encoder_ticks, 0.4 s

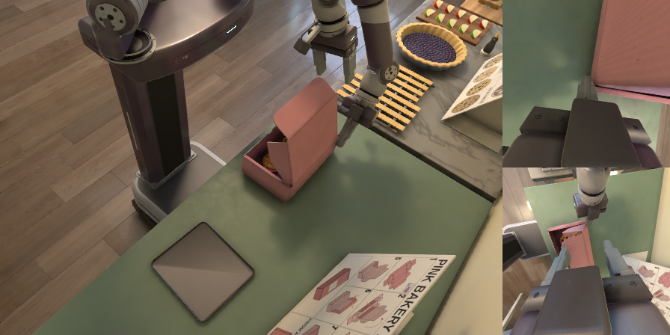R joints -35 20 23 86 1 33 -57, 458 96 291, 24 18 -96, 97 0 24, 65. L joints 9 62 25 64 54 48 -142, 524 128 60, 3 -60 -80, -100 -3 -2, 0. Torso joints 789. Base. Camera 734 -599 876, -34 48 -81, 76 64 7
1645,2280,2315,3025,2057,2424,1403,65,2149,2750,2337,2778,2659,2589,434,0,789,0,0,2048

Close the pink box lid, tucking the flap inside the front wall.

1657,2365,2290,2947,2056,2484,1392,65,2149,2755,2335,2774,2657,2591,437,0,789,0,0,2048
